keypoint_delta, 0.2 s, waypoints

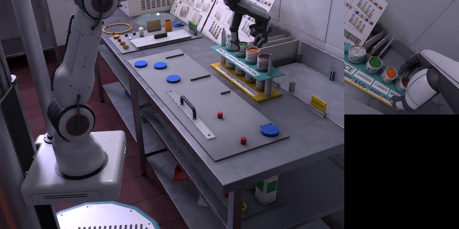R 248 532 1325, 0 100 1, 92 -1 40, 66, tips 21 23 177, 34 110 178, 9 110 178, -14 58 92, -30 55 84. Camera 722, -3 53 85, 100 5 0

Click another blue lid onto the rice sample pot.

R455518516502499500494500497t500500500i500500500r500499502l500500500
